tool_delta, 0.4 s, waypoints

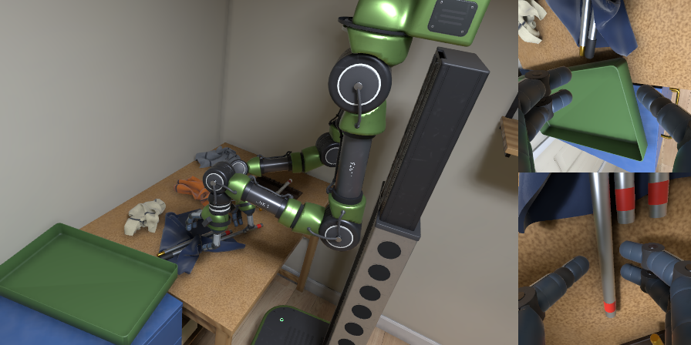R 46 890 1032, -3 100 3, -60 -4 80, 28, tips 0 -23 145, 12 22 146, -12 22 146. L -91 745 799, -42 88 24, 64 47 -61, 59, tips 0 39 145, 12 -38 147, -12 -38 147. Base. Camera 939, 7 52 85, 99 -13 0

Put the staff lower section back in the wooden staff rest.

R505499525501500502499t500500500i500500500m500500500 L500500500500500500501i500499500m500500500 B500500500
